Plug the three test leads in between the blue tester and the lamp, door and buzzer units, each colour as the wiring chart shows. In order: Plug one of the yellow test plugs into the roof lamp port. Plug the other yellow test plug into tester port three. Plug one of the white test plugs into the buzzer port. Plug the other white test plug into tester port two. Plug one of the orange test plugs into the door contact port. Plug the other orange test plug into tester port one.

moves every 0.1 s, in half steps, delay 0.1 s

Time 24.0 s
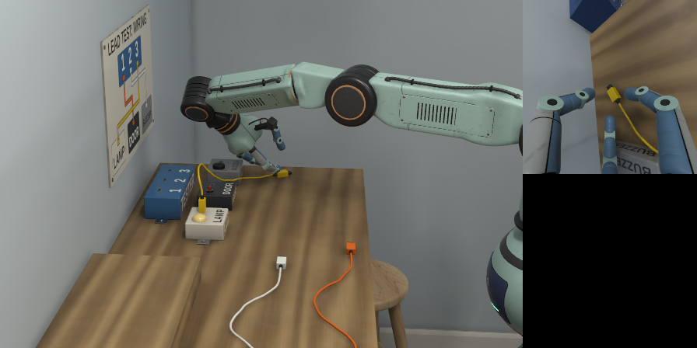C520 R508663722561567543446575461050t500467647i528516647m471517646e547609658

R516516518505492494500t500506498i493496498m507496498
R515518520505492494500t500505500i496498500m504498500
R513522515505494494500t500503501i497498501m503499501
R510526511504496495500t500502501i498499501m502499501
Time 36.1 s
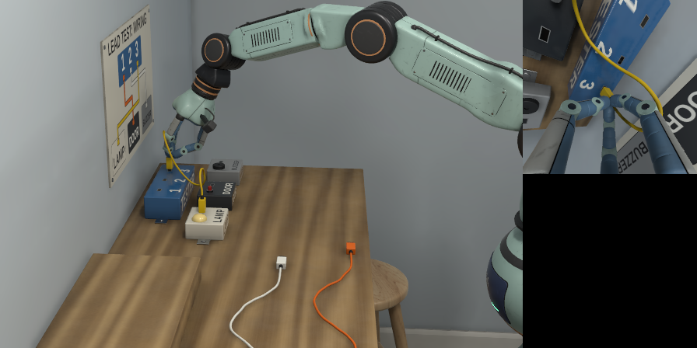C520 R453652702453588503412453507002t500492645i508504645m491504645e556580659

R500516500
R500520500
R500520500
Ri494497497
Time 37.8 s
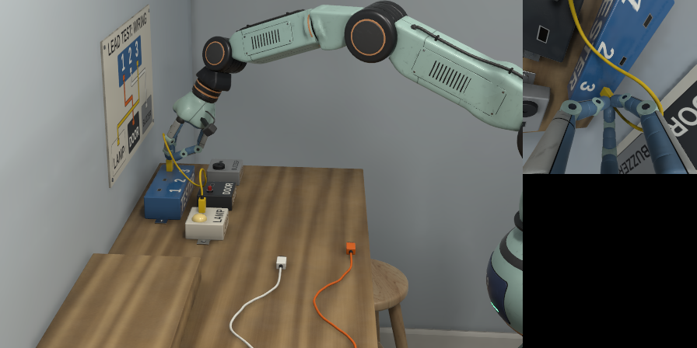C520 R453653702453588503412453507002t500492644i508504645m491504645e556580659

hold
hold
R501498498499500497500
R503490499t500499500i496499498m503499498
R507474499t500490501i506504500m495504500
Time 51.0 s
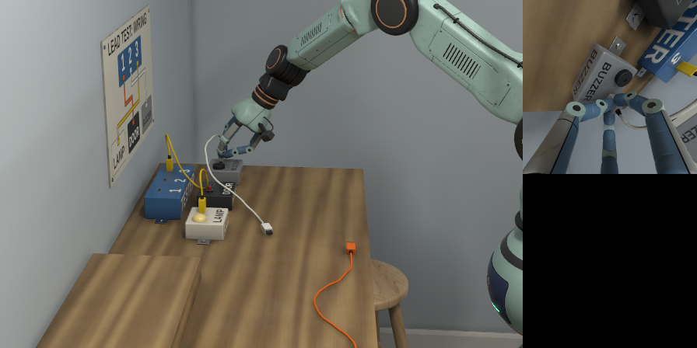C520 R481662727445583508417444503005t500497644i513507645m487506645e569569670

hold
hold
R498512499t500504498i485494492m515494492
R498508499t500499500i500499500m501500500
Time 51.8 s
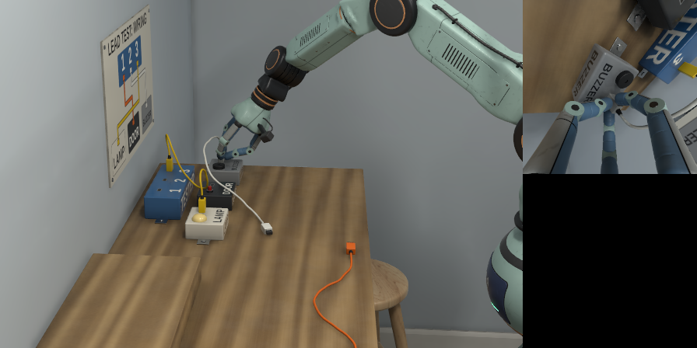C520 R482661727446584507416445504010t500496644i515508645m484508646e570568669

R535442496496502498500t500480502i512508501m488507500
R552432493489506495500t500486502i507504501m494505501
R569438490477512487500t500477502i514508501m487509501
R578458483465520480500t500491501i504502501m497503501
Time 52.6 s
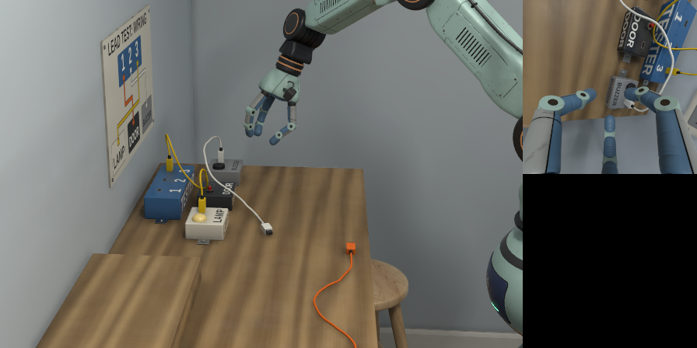C520 R502648712467593482413477544049t500468646i528516646m472516646e577557666

R496526408458530461500
R493526409461530460500
R493528409462530458500
R493528409463530456500
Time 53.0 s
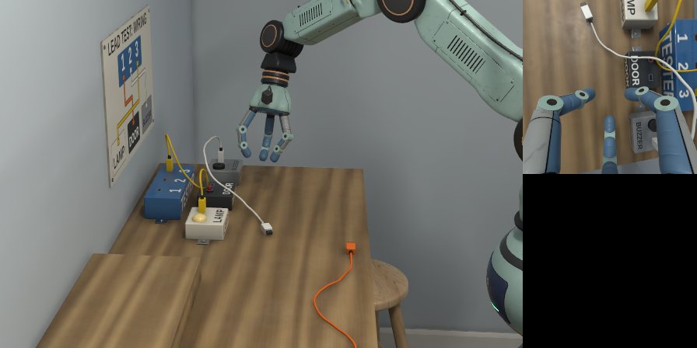C520 R502653694485592463423512562049t500467646i528517647m471516646e572562665

R493528409465530455500
R493528409468528455500
R494526412473526454500
R495526416474524455500
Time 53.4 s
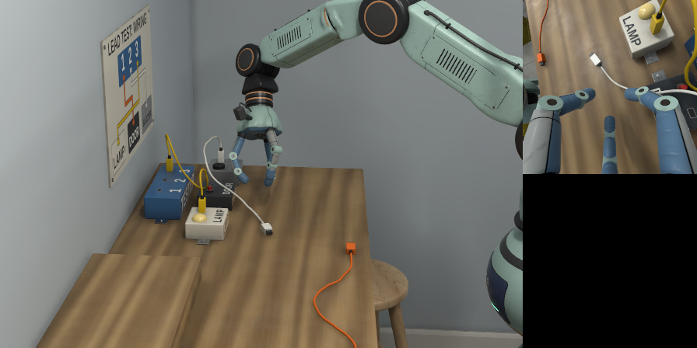C520 R501658674504582443449551569049t500467646i528517647m471516646e563572664

R497524426477520459500
R497520439483516466500
R498512457488510474500
R498508471490506482500
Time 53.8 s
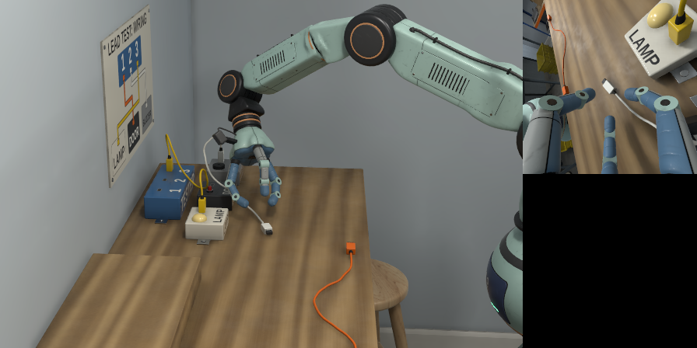C520 R501663659518570430476572566049t500467646i528517647m471516646e557582662

R499506484495504491500
hold
hold
hold
R505504494496500500500t500504500i496497500m504498500
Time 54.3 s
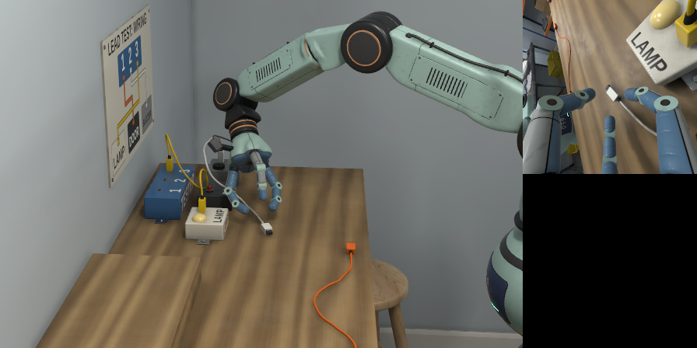C520 R501663656520566428482575564049t500467646i528517647m471516646e555585661

R509510486494502499500
R509516480492502498500t500504500i496497500m504498500
R509518480492502498500t500504500i496498500m504498500
R510522483493502497500t500504500i496498500m504498500
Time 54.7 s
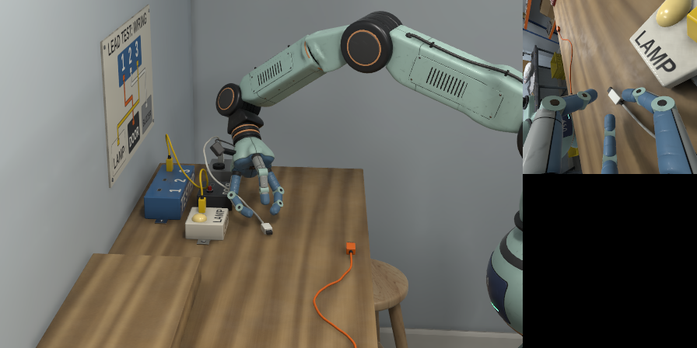C520 R502665653520563425483577561042t500471646i525514647m475515646e555585661

R506522487495502497500t500501500i498499500m501499500
R503522493t500504499i494496498m506497498
R502520496t500501499i498499499m502499499
R501512498t500505499i494497498m506497498
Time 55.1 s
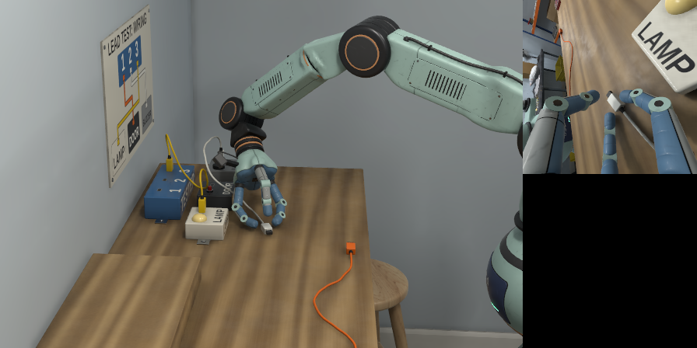C520 R503670650520560422485580558034t500474646i521512646m478513646e554587661

Rt500508501i498499501m506496501
R500504500t500509501m507496501
R500504500t500509501i494497502m507496502
R500504500t500502499i496499499m502499499
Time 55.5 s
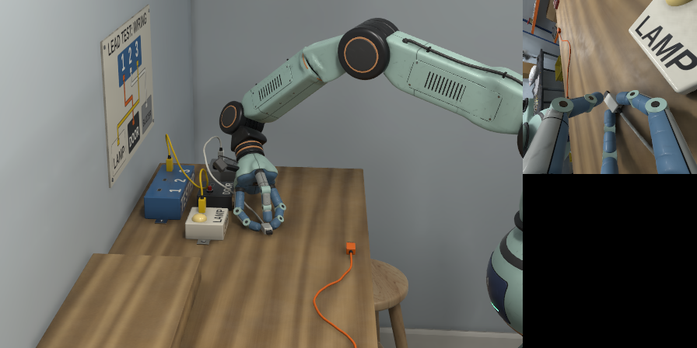C520 R503672650520560422485580558019t500483647i517509646m485508646e553588661

R500504500t500502498i493497497m505498497
Rt500504496i489496494m509496494
Rt500505496i489496494m510496494
R500502500t500504498
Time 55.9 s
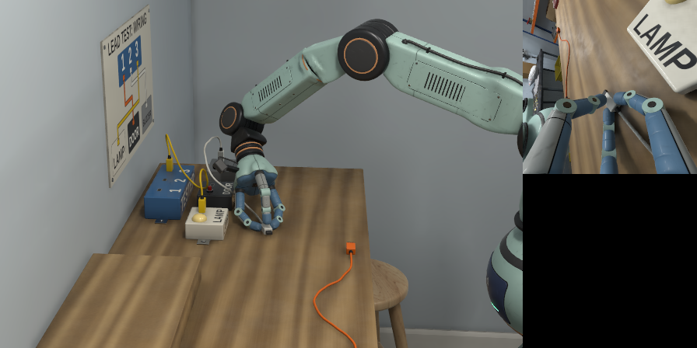C520 R503672650520560423485580558012t500488644i514506645m486506645e553589661

hold
Ri490498496
hold
hold
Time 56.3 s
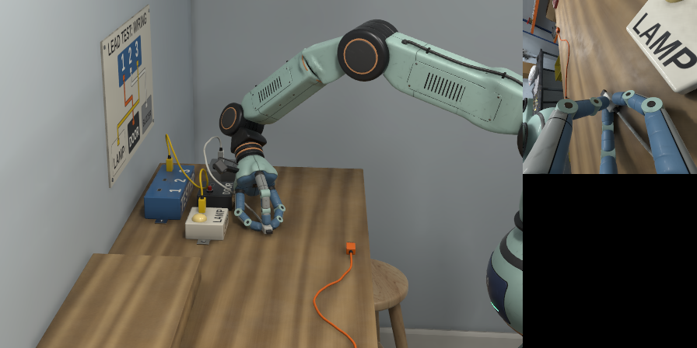C520 R503672650520560423485580558010t500491643i514504644m486504645e553589661

hold
hold
R500482500502498505500t500502499i488497494m512497494
R500462500505496513500
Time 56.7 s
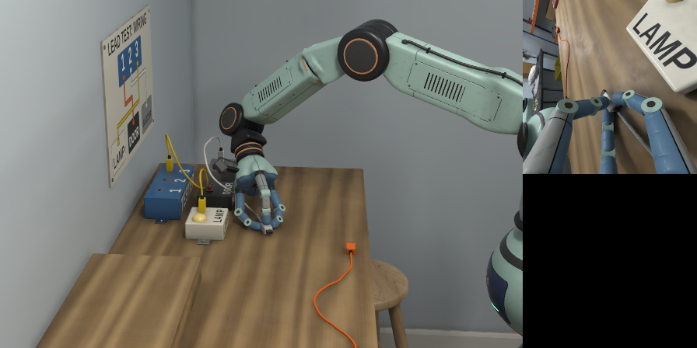C520 R503671650519561423484579558010t500491643i514504645m486504644e554587661

R493444506511492525500
R482436510515488534500
R471438515521484540500
R462444520527480547500
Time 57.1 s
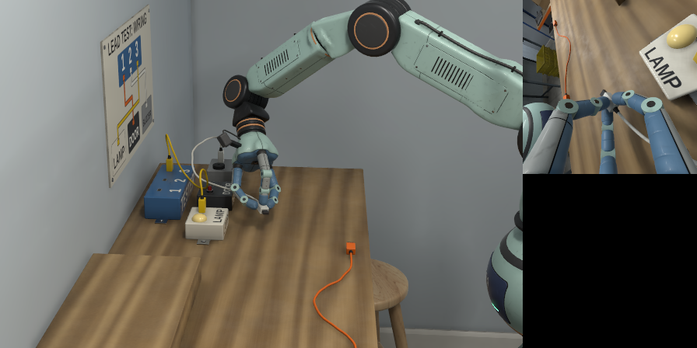C520 R501660651511570430465569563009t500491642i514504644m486504644e557576658

R457448522529478551500m513497494
R457450522530476549500
R457452522532474545500
R460454521533474544500
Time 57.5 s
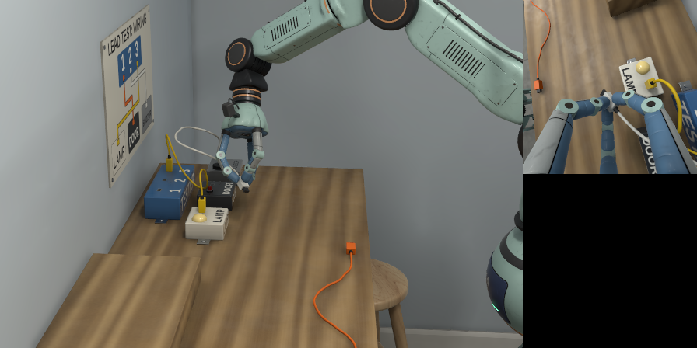C520 R491650657493585447434536566009t500491642i514504644m486504644e563563652

R455454521535474543500
R453458525536474541500m512498494
R445470528539474540500
R436484528539474535500
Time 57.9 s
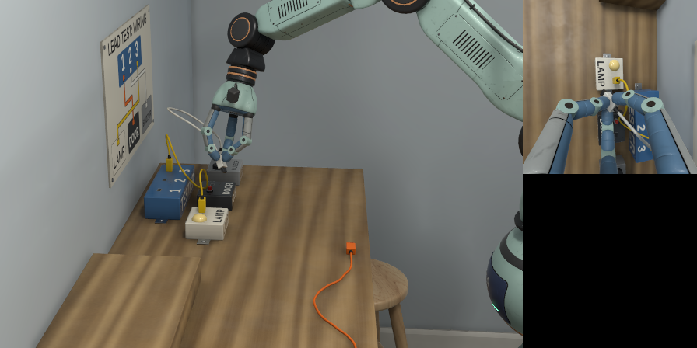C520 R481640663474591467416495554009t500491642i514504644m486504644e568555647

R429496529540476532500
R426502532540476532500
R426506532541476530500
R428514533542478528500
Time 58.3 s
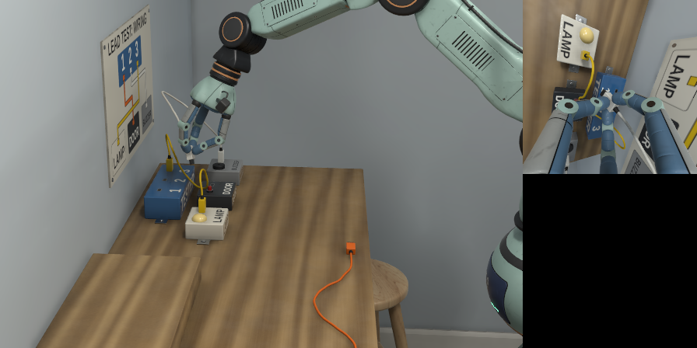C520 R462639671454588490413458527009t500491642i514504644m486504644e566556644

R438534535537482524500
R454552538530486516500
R475552546517492510500
R494542552508498506500
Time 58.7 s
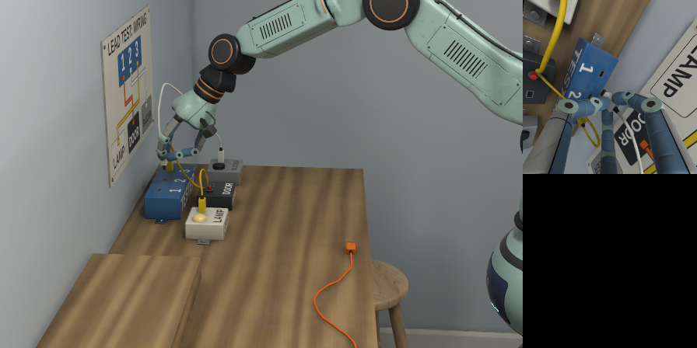C520 R451648680443582503418443506009t500491642i514504644m486504644e560564647

R503526546i487498494
R503516532t500503499i487496494m513497494
R503510517
R502504505
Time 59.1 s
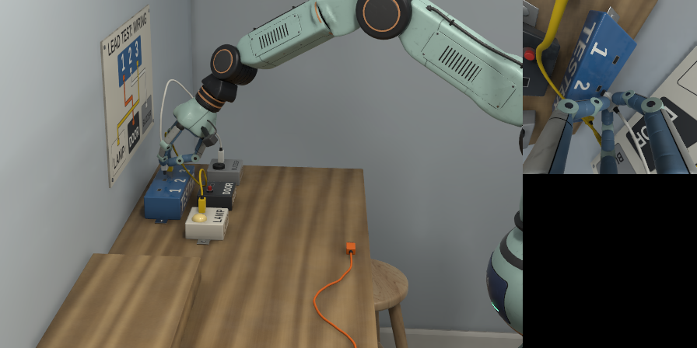C520 R452652687442582504419442506009t500492642i514504644m486504644e559567650

Ri486496494m514497494
Rt500503499
hold
Rm514496494
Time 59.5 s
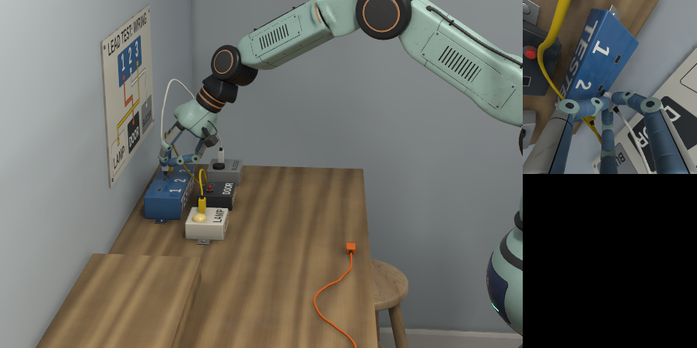C520 R452652687442582504419442506008t500492643i514504645m486504645e559567650

R499504502499500502500
R499508502497500505500t500504498i485496493m515496493
R499510502497500505500
R499510502499500506500
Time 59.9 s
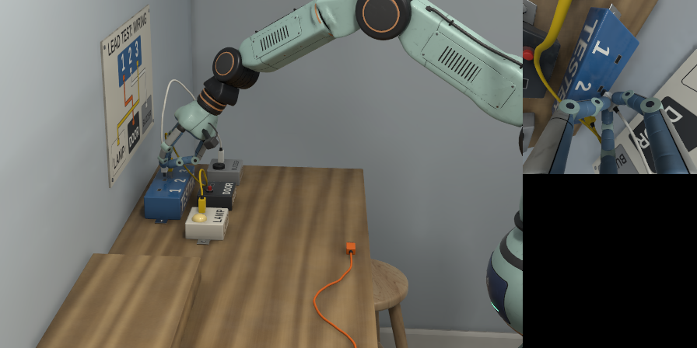C520 R452653687440580503420440506008t500492643i514504645m486503645e559567651

R499510502
R502510501499500502500
R500510500
R500510500
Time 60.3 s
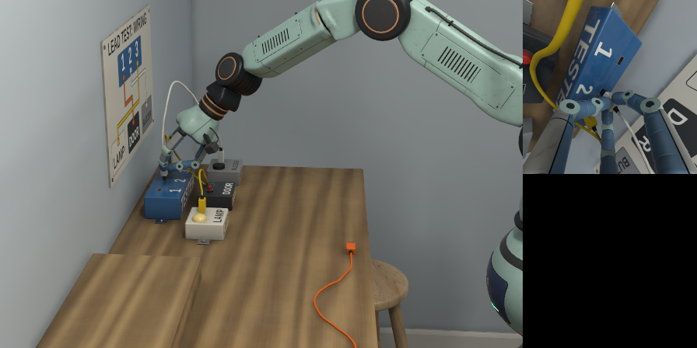C520 R452655687438579503421438506008t500493643i514504645m486503645e559568651

R500508500
R500510500
hold
hold
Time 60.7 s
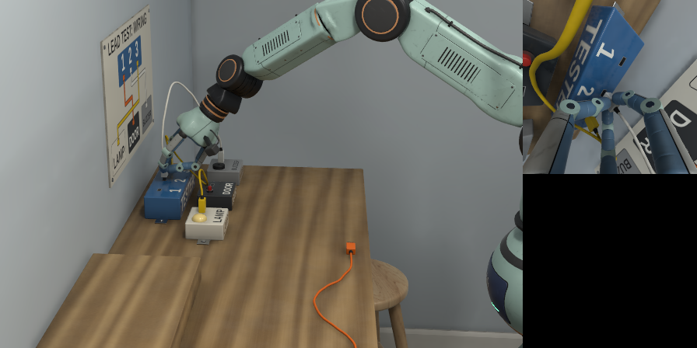C520 R452656687438578503422438507007t500493642i514504645m486504645e559568651

R498500499
hold
hold
R500502500i485495493
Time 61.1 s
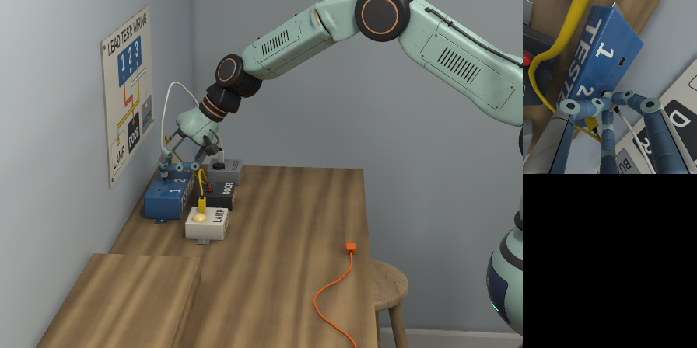C520 R452655687438579503422438506008t500493642i514504645m486504645e559568651

hold
hold
R499504502t500505498i482494491m517494491
Rt500505497m518494490
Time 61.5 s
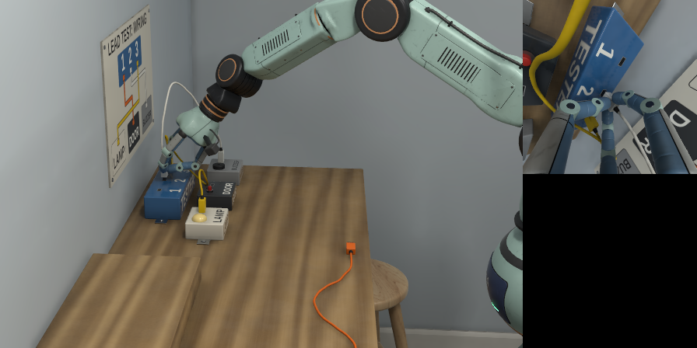C520 R452655687438579503422438506007t500493642i514504645m486504645e559568651

R500508500i482493490
R499510497t500505497
R499512497
R500512500
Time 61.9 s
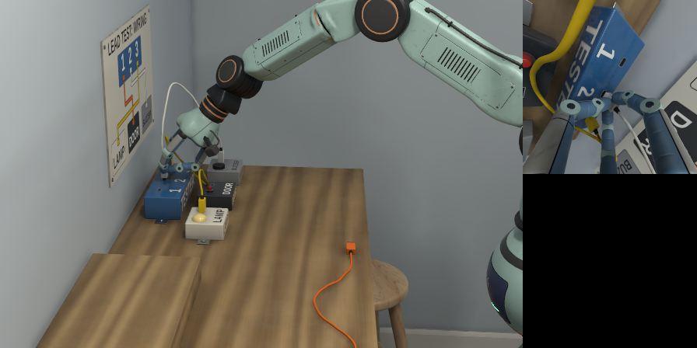C520 R452656687438578503422438507007t500494642i514504645m486504645e559568651

R499510502
hold
hold
R498510499t500507496i479492488m521492488
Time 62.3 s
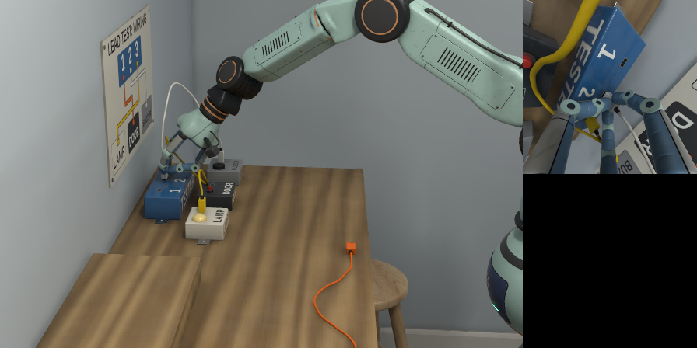C520 R452656687438578503422438507007t500494642i514504645m486504645e559568651

R498512499t500510494i475489484m525490484
R500514500t500511494m526489484
R500516500i474489484
R497518501i474489483
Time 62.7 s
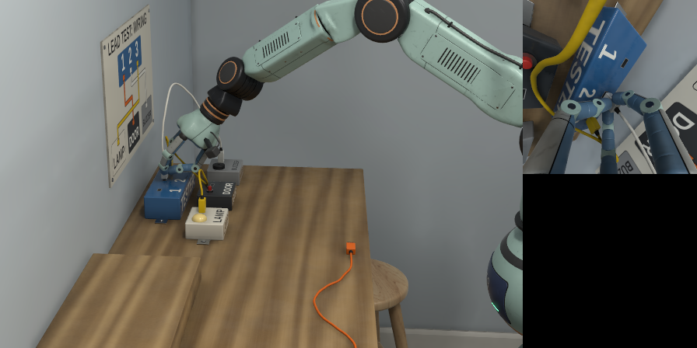C520 R452657687438578503422438506006t500495642i514504645m487504645e559569651

R497520501m526489483
R498520499
R496520498
R496514500
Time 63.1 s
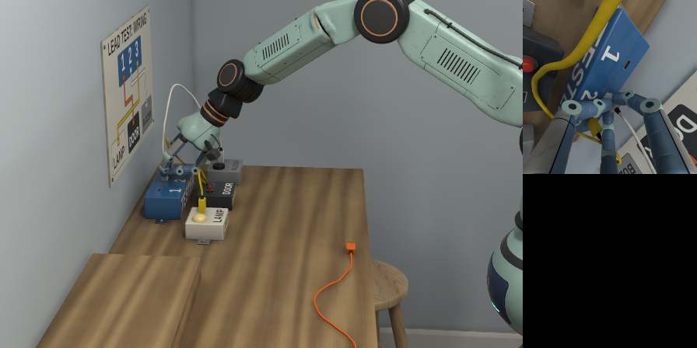C520 R452658687438578503422438507005t500496641i513505645m487504645e559569652

hold
hold
R497510501t500507495i477490485m523490485
R497506501t500498500i487496493m512496493
R498504499t500487504i501504500m499504500
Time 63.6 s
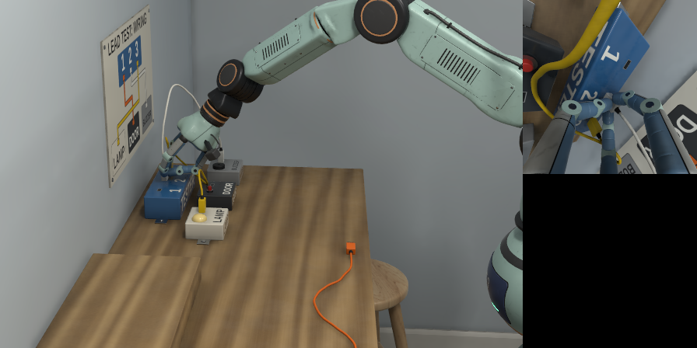C520 R452658687438578503422438506006t500495642i514504645m487504645e559569652

R498500499t500484505i505506502m495507502
R507484499t500479505i509509502m491510502
R518464499t500489502i508508501
R538444498505498498500t500492500i508506500m490507500
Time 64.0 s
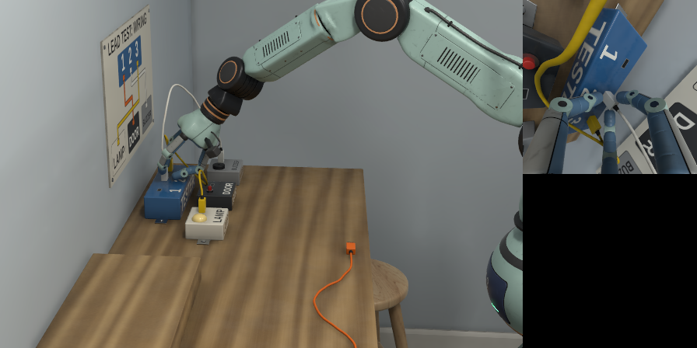C520 R454654687438579503422438507033t500475647i521512647m480513647e561566651

R557432495511494494500t500496500i505503500m495503500
R575442490524484487500t500494500i505502500m495502500
R587462483536476479500t500495500i504502500m496501500
R589482464542472475500t500496500m497501500
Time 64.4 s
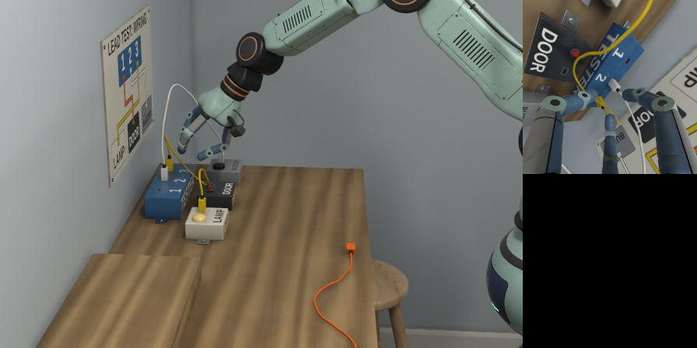C520 R467644686443581509418443492044t500470647i526515647m474516647e568554647

R586498447544472472500i502501500
R578514435540472470500
R573520428538472469500
R571524423537470467500
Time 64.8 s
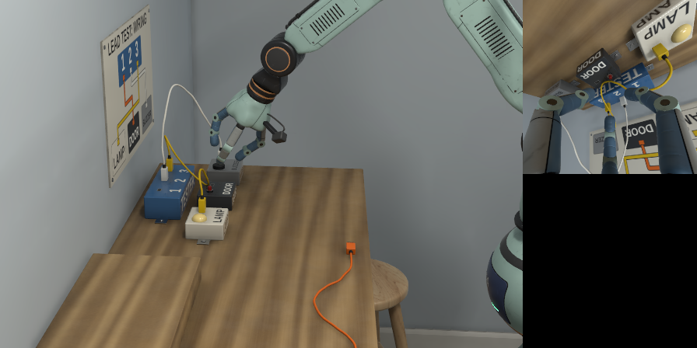C520 R488645673457586527415471457049t500467647i528516647m472516647e580541633

R571522423536472466500
R572524421534472465500
R573524423534472465500
R572524425532472464500
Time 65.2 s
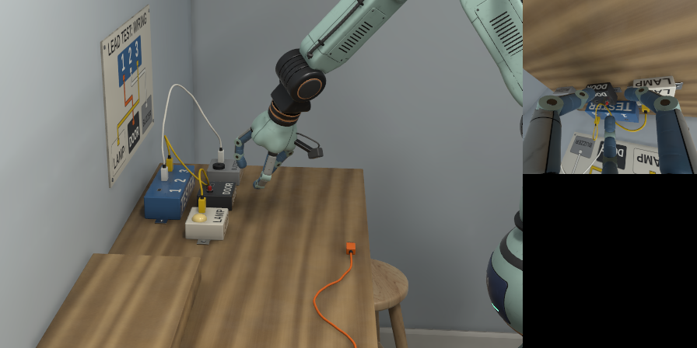C520 R502649659470587540421501438050t500467647i528516647m472516647e583538626

R573524423530472463500
R570524424527472460500
R571526423528474458500
R573526423526474459500
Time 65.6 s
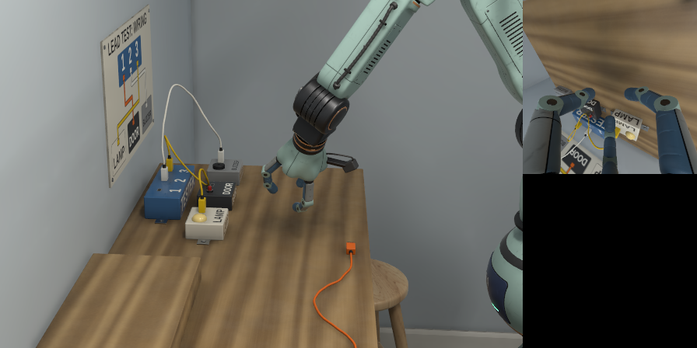C520 R518654643484582554441536428050t500467647i528516647m472516647e583537618

R573526423525474456500
R571524427523478455500
R568524430520480456500
R560522437518482462500
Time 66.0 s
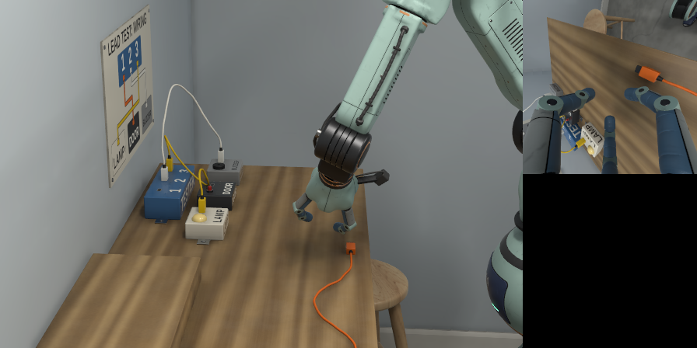C520 R534659627497574567470563429050t500467647i528516647m472517647e579541607

R548518449514486469500
R537514462509490476500
R525510474506494483500
R512506488502496490500
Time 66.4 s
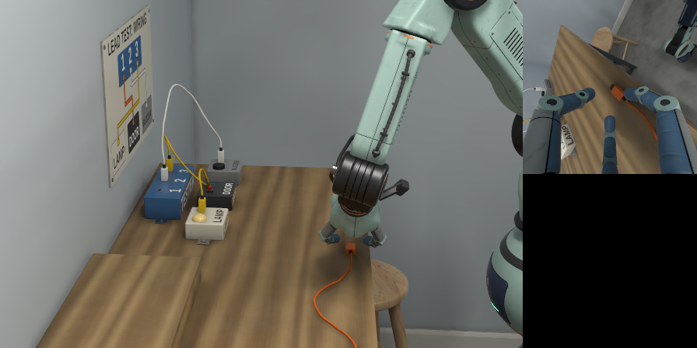C520 R544663617505567574492574433050t500467647i528516647m472517647e575546597

hold
hold
hold
R498506508503502499500t500505500i496498500m504497500
R497514516506500501500
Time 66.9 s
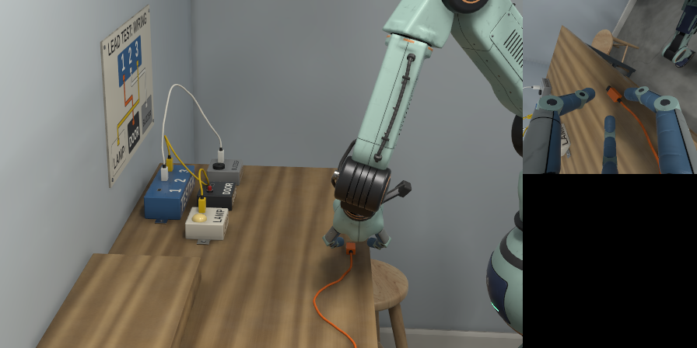C520 R544663617506567574495575434050t500467647i528516647m472517647e575547596

R495518520509500500500t500505500i496498500m504497500
R497520521509500500500t500505500i496497500m505498500
R498524519506500501500t500504500i496497500m504498500
R498526514504500500500t500503499i496498499m504498499
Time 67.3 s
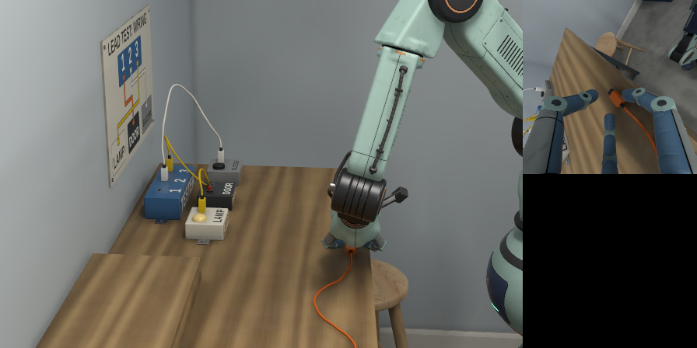C520 R544667621506562578495579438037t500474647i524514647m477513647e569552594

R498522508t500501500i498499500m502499500
R500518504t500504499i496498499m504498499
R501512503t500504500i497498500m503498500
R500506500i497498500m504498500
